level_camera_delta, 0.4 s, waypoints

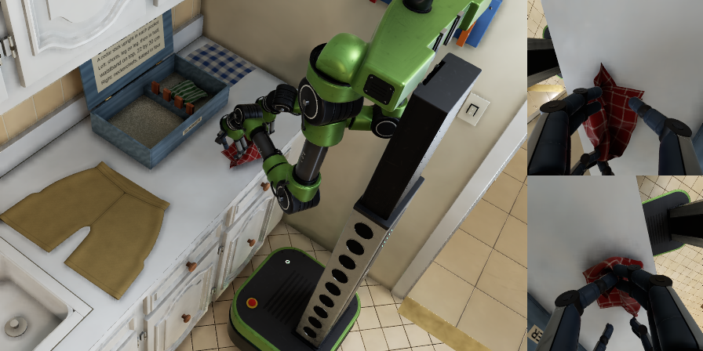R 216 1468 1411, -1 100 -4, 65 -2 -76, 0, tips 0 -6 142, 12 6 144, -12 6 144. L 117 1478 1324, 12 99 1, -76 8 64, 37, tips 0 28 145, 12 -26 147, -12 -27 147. Base. Camera 1539, 12 77 63, 99 -15 0

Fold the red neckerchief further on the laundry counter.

R505500503500500500501t500514492i500489495m500488494 L510508533501502502501t500500500i500500500m500501500
